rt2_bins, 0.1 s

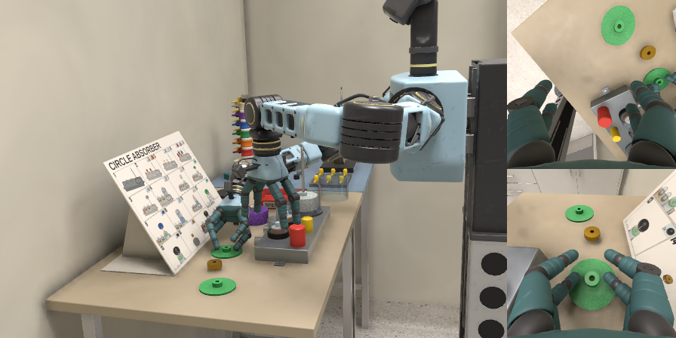R 515 176 33, -5 85 -52, 100 7 1, 33, tips 18 -25 131, 19 25 131, -19 25 131, -19 -25 131. L 362 300 150, 0 -1 -100, 86 -52 0, 105, tips 19 60 131, 19 -61 131, -19 -60 131, -19 60 131. Base. Camera 69 1327 506, 29 -93 -23, -96 -29 -5

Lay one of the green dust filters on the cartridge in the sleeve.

0 128 128 128 128 128 128 179 128 128 128 128 128 128 128 128 128 128 128 128 128 128 128 128 128 128 17 128 128 128 128 128 128 128 128 128 128 128 128 128 128 128
